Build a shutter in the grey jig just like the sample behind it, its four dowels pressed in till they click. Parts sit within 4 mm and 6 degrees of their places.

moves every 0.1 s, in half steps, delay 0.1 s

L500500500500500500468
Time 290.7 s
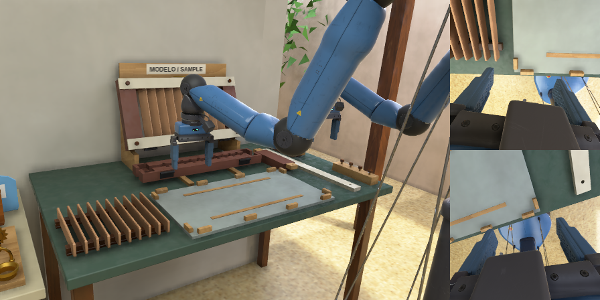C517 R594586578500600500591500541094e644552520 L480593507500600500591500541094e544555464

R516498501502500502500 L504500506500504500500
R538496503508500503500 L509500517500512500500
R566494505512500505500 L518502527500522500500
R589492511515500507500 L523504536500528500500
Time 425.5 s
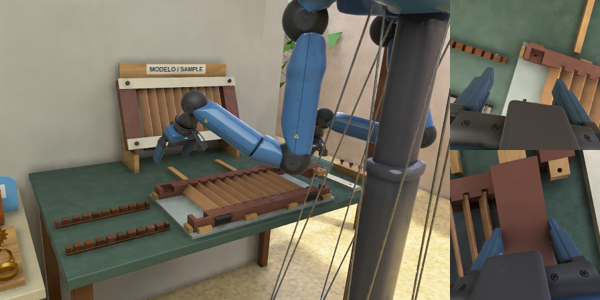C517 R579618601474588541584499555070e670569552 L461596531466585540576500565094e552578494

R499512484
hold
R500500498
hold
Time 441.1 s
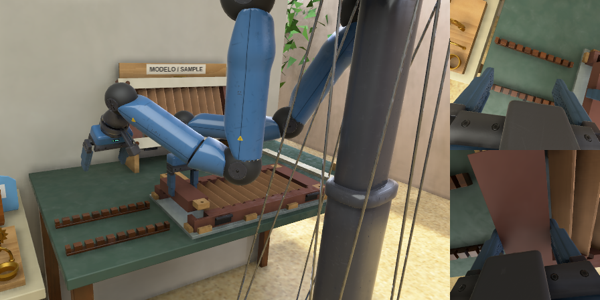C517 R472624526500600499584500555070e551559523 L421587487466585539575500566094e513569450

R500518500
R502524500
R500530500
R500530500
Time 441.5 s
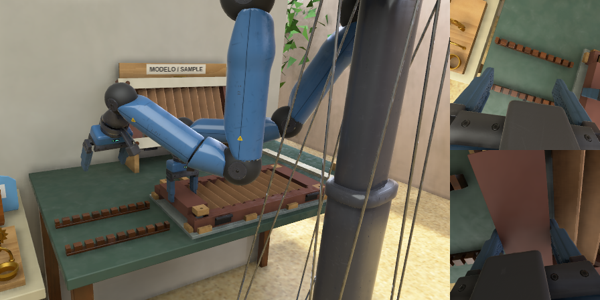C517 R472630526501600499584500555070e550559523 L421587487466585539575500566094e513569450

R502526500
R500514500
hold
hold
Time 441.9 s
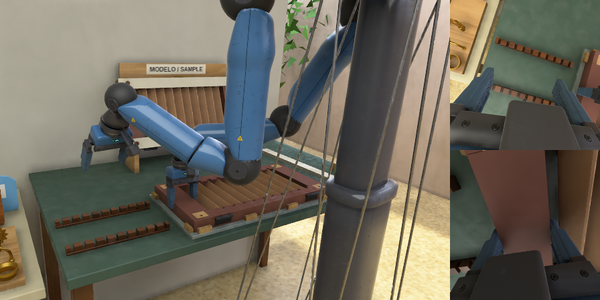C517 R471634526500600499584500555070e549558523 L421587487466585539575500566094e513569450

R502500500502500502510
R502500500502500502508
hold
hold
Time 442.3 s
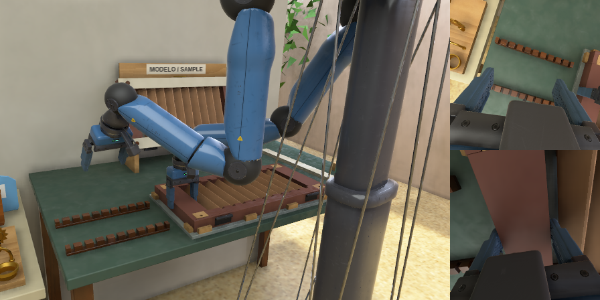C517 R472634526500600500584500555080e550559523 L421587487466585539575500566094e513569450

R500498500
R500484500
R500468500
R500458500
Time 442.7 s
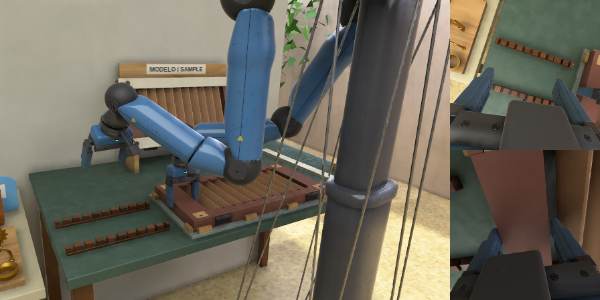C517 R472632526499600500584500555078e550559522 L421587487466585539575500566094e513569450

R506454504
R526462524
R550476548
R567490565
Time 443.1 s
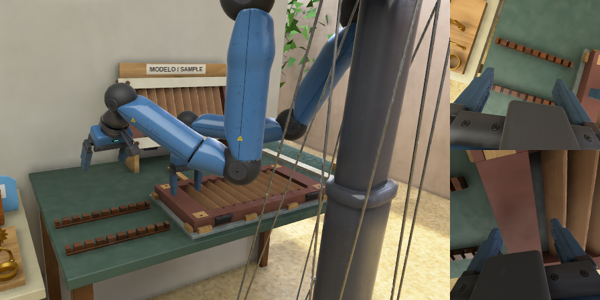C517 R475623530499600500584500555078e554561523 L421587487466585539575500566094e513569450

R575498574500498498482
R574500576
R574500576
R575500574
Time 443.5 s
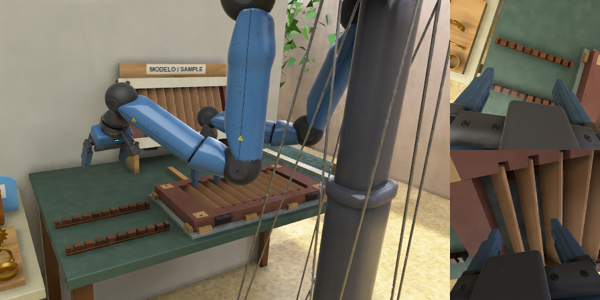C517 R492622546500600500583500556078e568566526 L421587487466585539575500566094e513569450

R575500574
R577500574
R577500574
R575500574
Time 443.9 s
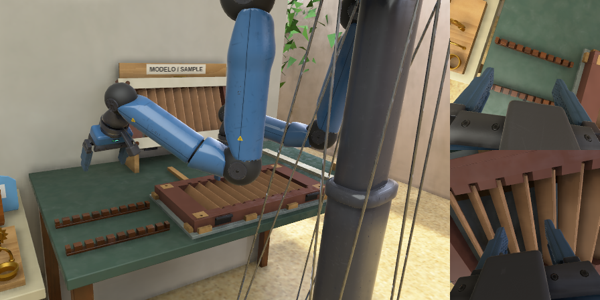C517 R509622562500600500583501556060e579568527 L421587487466585539575500566094e513569450

R574500576
R574502576500498500500
R575500574
R575500574
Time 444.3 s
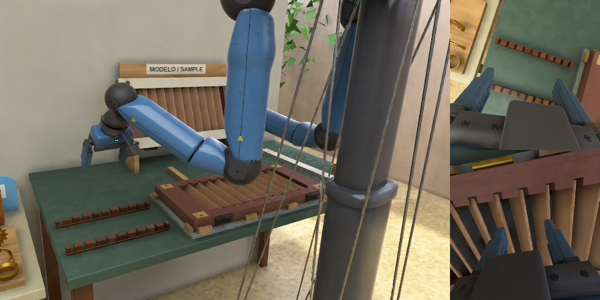C517 R525622579499600499583501556060e585569527 L421587487466585539575500566094e513569450

R574500576502500498500
R574500578
R576500576
R576500576
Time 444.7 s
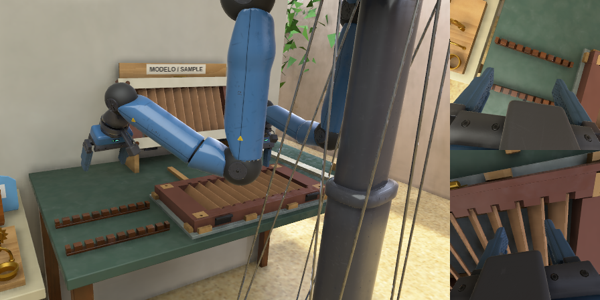C517 R542622596499600499582501557060e587569529 L421587487466585539575500566094e513569450

R574498578
R574498576
R574500576502498498500
R576500578
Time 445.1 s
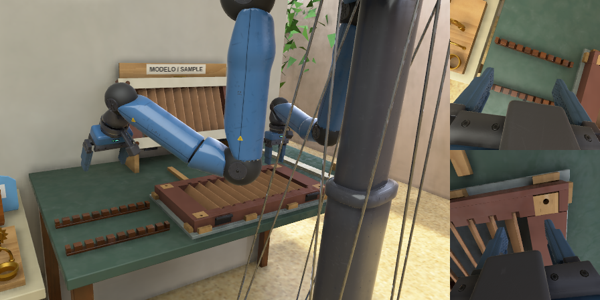C517 R559622612499600500582501557060e586568536 L421587487466585539575500566094e513569450

R576498578
R574498576
R574498576
R574498576
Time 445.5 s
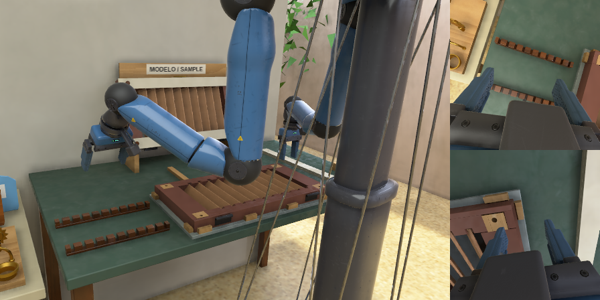C517 R576622629499600500582501557060e588565548 L421587487466585539575500566094e513569450

R574498576
R573498572
R567498567500498500500
R550498552
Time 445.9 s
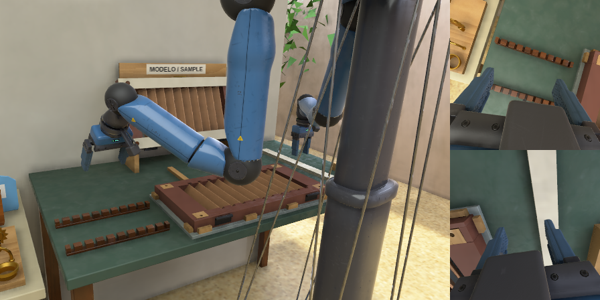C517 R592622645499600500582501558060e592558564 L421587487466585539575500566094e513569450

R533498535
R517498515
hold
hold
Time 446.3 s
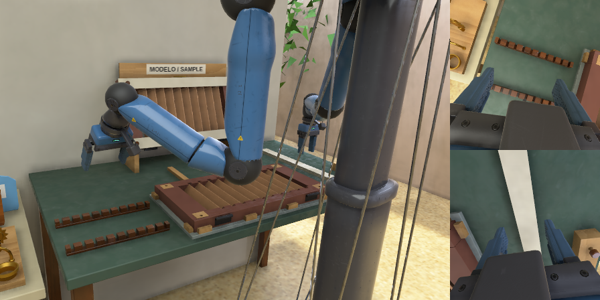C517 R599622652499600499581501558060e595553573 L421587487466585539575500566094e513569450

hold
hold
hold
R500502500
R500502500
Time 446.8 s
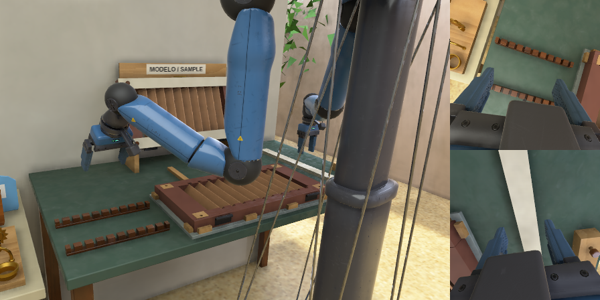C517 R599622652500600500581500558060e595553573 L421587487466585539575500566094e513569450

hold
hold
R500524500
R500550500
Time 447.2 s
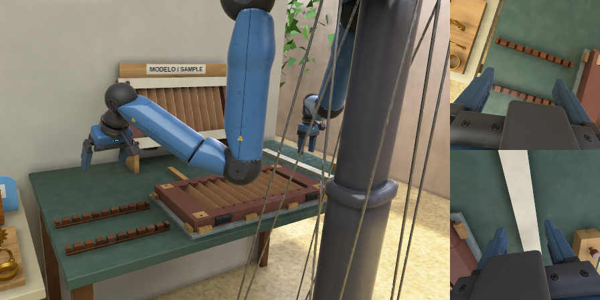C517 R599622652500600500581500558060e595553573 L421587487466585539575500566094e513569450

R502562500
R502562500
R500550500
R500530500
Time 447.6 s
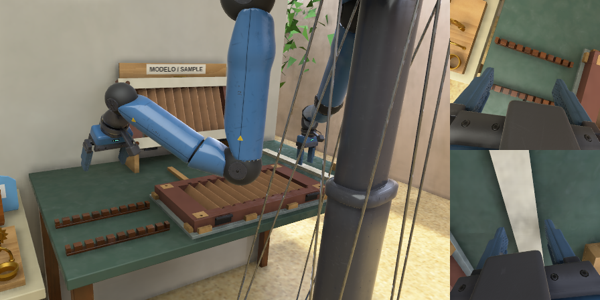C517 R599636652499600499581501558060e595550576 L421587487466585539575500566094e513569450

R500514498
hold
hold
R500500500500500498460
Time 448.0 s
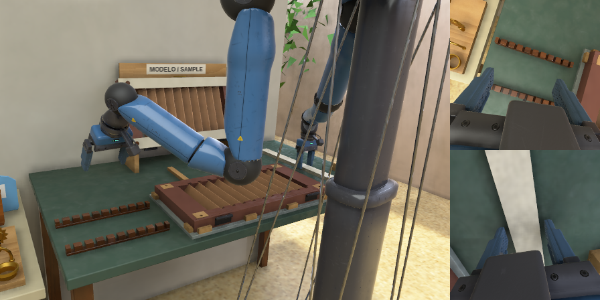C517 R599639652500600500581500558060e595548579 L421587487466585539575500566094e513569450

R500500500500500498460
R500498500500500500460
R500500500500500500460
R500500500500500500490
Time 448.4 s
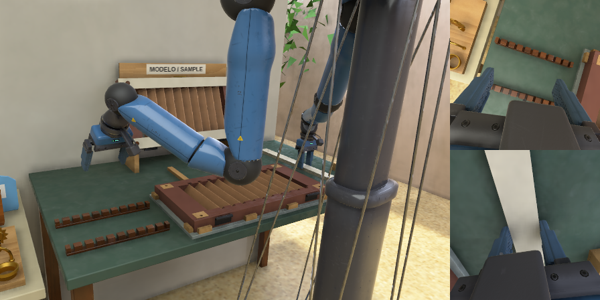C517 R599639652500600500581500558045e595549578 L421587487466585539575500566094e513569450

R500500500500500500490
R500498500500500500490
hold
R500500500
hold
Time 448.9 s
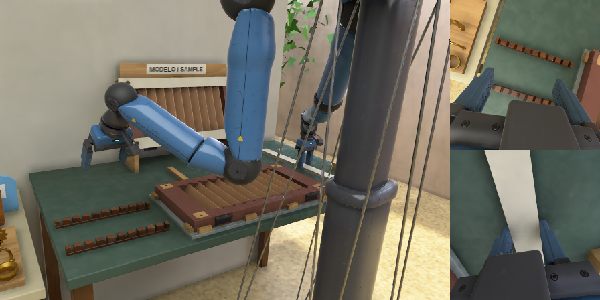C517 R599639652500600500581500558044e595549578 L421587487466585539575500566094e513569450

hold
hold
hold
R500478500
R500456500
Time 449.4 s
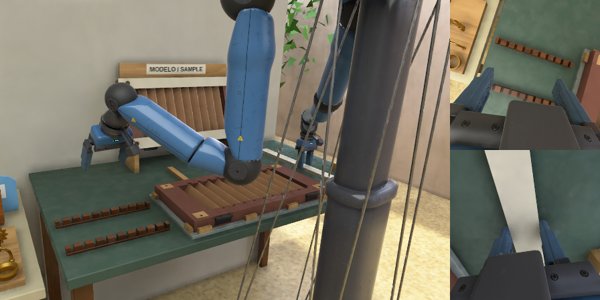C517 R599639652500600500581500558044e595548579 L421587487466585539575500566094e513569450

R500440500
R496434496500502500500
R479444484500510500500
R460462471500520502500
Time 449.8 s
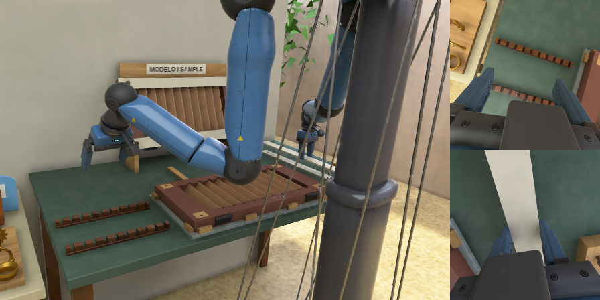C517 R598627652500600500582500557044e595553573 L421587487466585539575500566094e513569450

R443480460500528502500
R433494455500532500500
R432500451498534500500
R432500451498534500500
